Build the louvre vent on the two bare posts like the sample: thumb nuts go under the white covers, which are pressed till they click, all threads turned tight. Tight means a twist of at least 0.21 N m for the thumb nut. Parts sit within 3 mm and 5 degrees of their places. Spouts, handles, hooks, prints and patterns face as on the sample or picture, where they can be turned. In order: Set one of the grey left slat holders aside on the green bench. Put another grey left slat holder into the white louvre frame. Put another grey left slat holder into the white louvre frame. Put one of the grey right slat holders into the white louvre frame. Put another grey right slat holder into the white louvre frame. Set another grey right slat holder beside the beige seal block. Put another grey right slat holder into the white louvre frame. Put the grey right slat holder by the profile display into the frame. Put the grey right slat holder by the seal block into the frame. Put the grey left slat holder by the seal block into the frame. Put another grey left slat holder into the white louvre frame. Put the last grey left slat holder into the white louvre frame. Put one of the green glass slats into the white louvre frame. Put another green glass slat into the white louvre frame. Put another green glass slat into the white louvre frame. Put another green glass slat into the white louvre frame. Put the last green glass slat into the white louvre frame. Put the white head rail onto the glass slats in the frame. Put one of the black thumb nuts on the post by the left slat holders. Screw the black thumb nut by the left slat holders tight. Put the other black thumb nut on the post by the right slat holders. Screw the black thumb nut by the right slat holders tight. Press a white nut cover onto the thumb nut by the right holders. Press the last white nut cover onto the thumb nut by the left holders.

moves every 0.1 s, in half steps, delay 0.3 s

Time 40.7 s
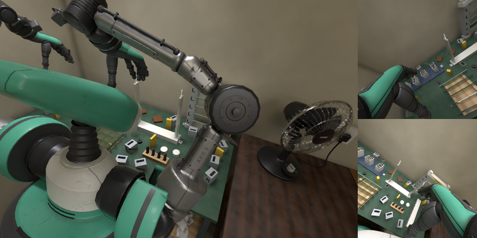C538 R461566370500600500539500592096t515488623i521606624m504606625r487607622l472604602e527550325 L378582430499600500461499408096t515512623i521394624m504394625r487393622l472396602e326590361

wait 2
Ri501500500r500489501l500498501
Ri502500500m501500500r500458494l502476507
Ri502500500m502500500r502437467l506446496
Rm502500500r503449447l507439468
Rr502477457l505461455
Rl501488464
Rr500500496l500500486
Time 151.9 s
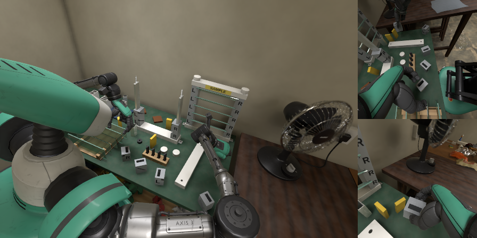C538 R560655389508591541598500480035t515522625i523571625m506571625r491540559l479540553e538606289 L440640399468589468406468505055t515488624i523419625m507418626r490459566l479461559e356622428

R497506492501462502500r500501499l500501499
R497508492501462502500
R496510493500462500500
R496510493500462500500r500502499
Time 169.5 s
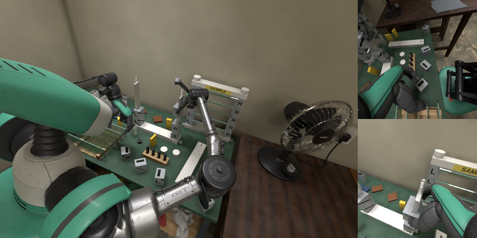C538 R511629433457588519539499592046t515515624i523575626m506575625r490543556l478542551e532605318 L440640399468589468406468505055t515488624i523419625m507418626r490459566l479461559e356622428

hold
R501504497
hold
hold
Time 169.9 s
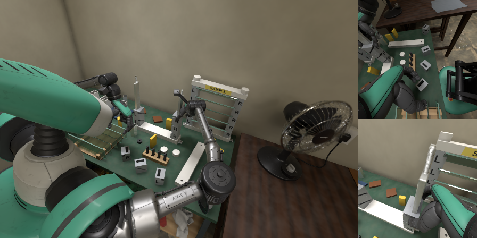C538 R511640434457588519539499592046t515515624i523575625m506575626r490543556l478542551e533609317 L440640399468589468406468505055t515488624i523419625m507418626r490459566l479461559e356623428

R500500500500500500500
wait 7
R500500500t502529493i499484497m500484495 Lt500503500i501496500m499497500
Rt500509499i500495499m500495499 Lt500507500i501493500m499493500
Rt500499500i500501500m500501500 Li500493500
Rt500499500i500502500
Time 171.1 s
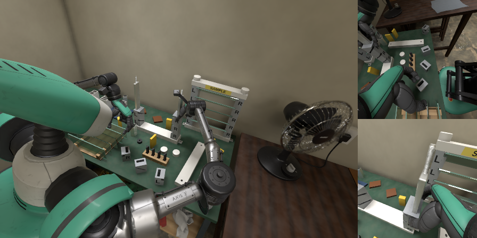C538 R511640434457588519539499592046t515515624i523575626m506575626r490543556l478542551e533609317 L440640399468589468406468505055t515488624i523419625m507418626r490459566l479461559e356623428

Rt500499500i500502500m500502500
Rt500499500i500502500m500502500
Rt500495500i500506500m500506500r500499502l500499501
Rt500492500i500510500m500510500r500499504
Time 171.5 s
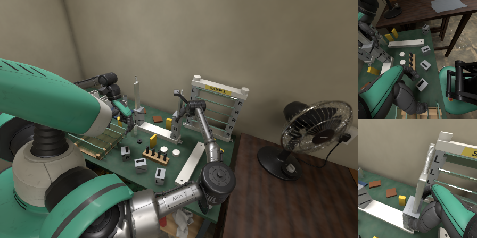C538 R511640434457588519539499592051t515512624i524578626m506577626r490543556l478542551e533609317 L440640399468589468406468505068t515495624i523411625m506411626r490459566l479461559e356623428

Rt500494500i500507500m500508500l501498505
Rt500498500r500499506l501499504
R503492498t500501500 L498500504500498500500
R516468492r500499505l500500502 L492502517499488498500
R527446480 L486504533501478497500
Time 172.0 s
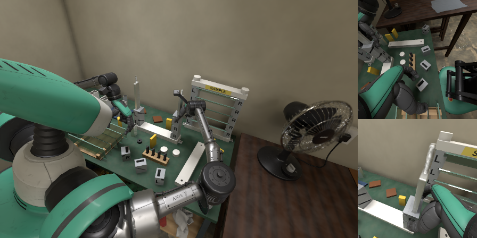C538 R511640434457588519539499592066t515505624i524586626m506586626r490542559l478540553e533609317 L440640399468589468406468505069t515495624i523411625m506411626r490459566l479461559e356623428

R530438459l500500502 L480504546501470497500
R527446435r500500501 L477506553499464496500
R519468409l501500502 L477508556501462494500
R510488398m500499500e520498403 L476508554502462496500
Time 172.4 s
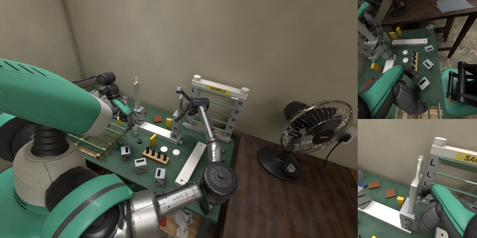C538 R515634432457588519539499592066t515506624i524587626m506587626r490540565l478539557e533608316 L439640402471589465405469497069t515495624i523411625m506411626r490459566l479461559e352622426

R505500406e513500410 L476506554502462496500
R502500427498498501500 L477506556502464496500
R500502460 L477508556502464496500
L477508556502462496500
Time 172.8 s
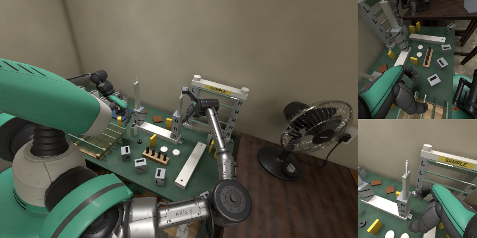C538 R519627414458588520539498592066t515506624i524587626m506587626r490540566l479539559e537606299 L435642414485590460409471471069t515495624i523411625m506411626r490459566l479461559e339617420

L477508556502462496500
L476508554502464496500
L475508553503464498500
L476506554503462498500
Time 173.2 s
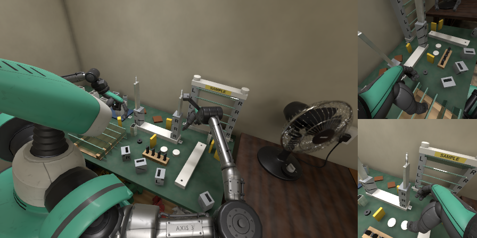C538 R519627404457588519538498592066t515506624i524587626m506587626r490540566l479539559e538607290 L430644426499591459419475447069t515495624i523411625m506411626r490459566l479461559e330611413

L477506553503462498500
L477508553503464498500
L477508553503464498500
L476508551503462498500
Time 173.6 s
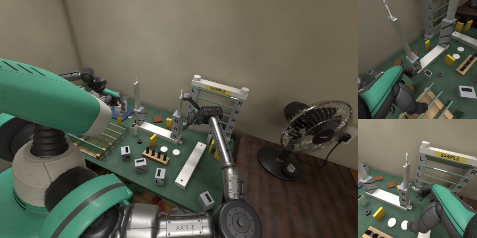C538 R519627404457588519538499592066t515506624i524587626m506587626r490540566l479539559e538606290 L425645438512592462436477426069t515495624i523411625m506411626r490459566l479461559e325606408

L478508550505462497500
L477508553504462499500
L477506553504464499500
L479506552504464499500
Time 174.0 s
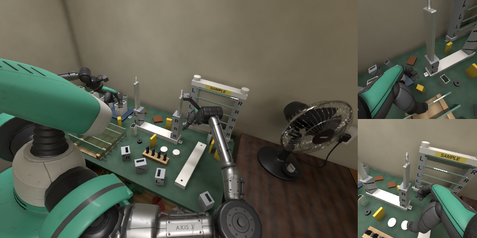C538 R519627404457588519538499592066t515506624i524587626m506587626r490540566l479539559e538606290 L421647449523592468458480411069t515495624i523411625m506411626r490459566l479461559e323603405

L478508550504462499500
L478508550504462499500
L479508552504464499500
L479508552504464499500
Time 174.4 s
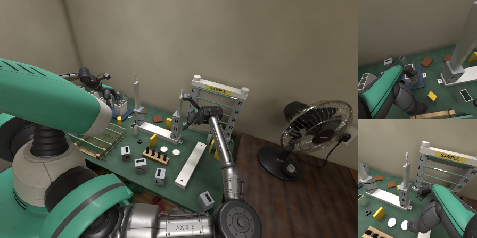C538 R519627404457588519538499592066t515506624i524587626m506587626r490540566l479539559e538606290 L417649461531593479484483403069t515495624i523411625m506411626r490459566l479461559e322603405

L479508552506462501500
L479506552504462502500
L481506551504462502500
L481508551506464501500
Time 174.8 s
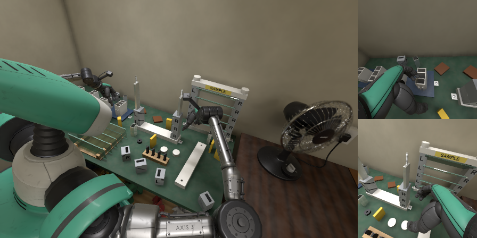C538 R519627404457588519538499592066t515506624i524587626m506587626r490540566l479539559e538606290 L412651473536593491511486402069t515495624i523411625m506411626r490459566l479461559e324605407

L481508551506464501500
L481508551504462502500
L481508551504462502500
L481508551504464502500e538526528
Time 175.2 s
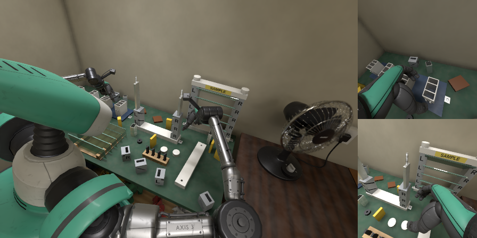C538 R519627404457588519538499592066t515506624i524587626m506587626r490540566l479539559e538606290 L408652485536593504538490408069t515495624i523411625m506411626r490459566l479461559e328611412

L482506553504464502500
L482506553504462502500
L482510553502462503500
L482508553503462505500
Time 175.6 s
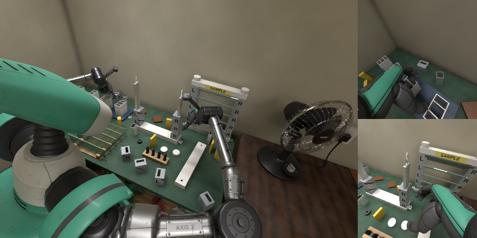C538 R519627404457588519538499592066t515506624i524587626m506587626r490540566l479539559e538607290 L403654496532593516562492422069t515495624i523411625m506411626r490459566l479461559e335617417

L482508553503464505500
L482506553505464504500
L482506553504462502500
L484506551502464503500
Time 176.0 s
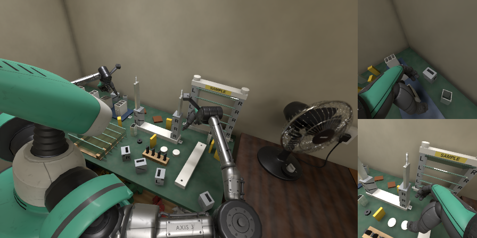C538 R519627404457588519538499592066t515506624i524587626m506587626r490540566l479539559e538607290 L399656508524594526581495442069t515495624i523411625m506411626r490459566l479461559e346623423

L486506540502472503500
L490504528502480503500
L494502516
L498500504501496502500
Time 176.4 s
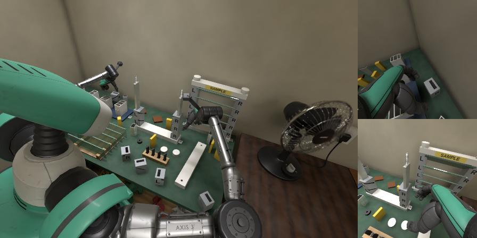C538 R519627404457588519538499592066t515506624i524587626m506587626r490540566l479539559e538607290 L395657519514594533594498466069t515495624i523411625m506411626r490459566l479461559e360626428

hold
L500498500
hold
hold
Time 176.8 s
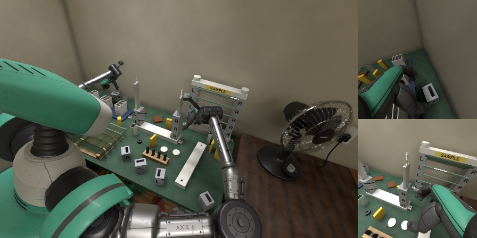C538 R519627404457588519538499592066t515506624i524587626m506587626r490540566l479539559e538607290 L393658523509594534597500475069t515495624i523411625m506411626r490459566l479461559e367626430

L503528508t500498500i500501500
L505556518501502502500t500499500i500502500m500501500
L505566523
L504560521
L504552517
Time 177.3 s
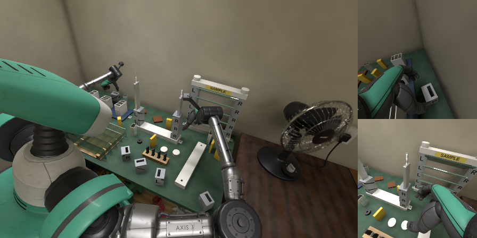C538 R519627404457588519538499592066t515506624i524587626m506587626r490540566l479539559e538607290 L393662525509593534597500475068t515494624i523411625m506411626r490459566l479461559e367626430

L504542514
L501524509
hold
L500498500
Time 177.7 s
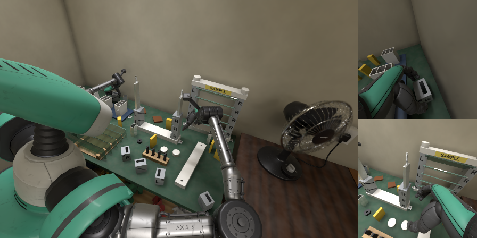C538 R519627404457588519538499592066t515506624i524587626m506587626r490540566l479539559e538607290 L394675529508594534597501474067t515494624i523413625m506412626r490459566l479461559e374630430

hold
Lt500497500i500504500m500503500
Lt500495500i500506500m500505500
Lt500495500i500506500m500505500
